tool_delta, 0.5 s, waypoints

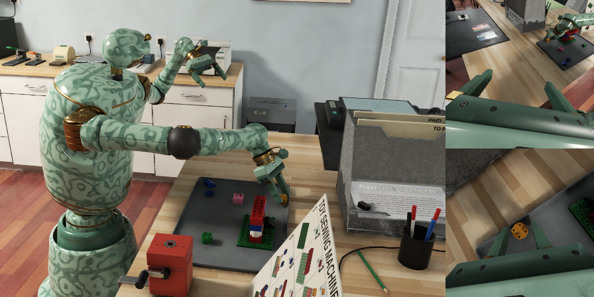R 205 693 1250, 45 85 -26, -51 1 -86, 46. L -29 457 1785, 61 56 -57, -73 11 -67, 110. Base. Camera 720, 1 39 92, 100 -2 0

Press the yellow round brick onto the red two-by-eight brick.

R500500500500500500455 L500500500 B500500500
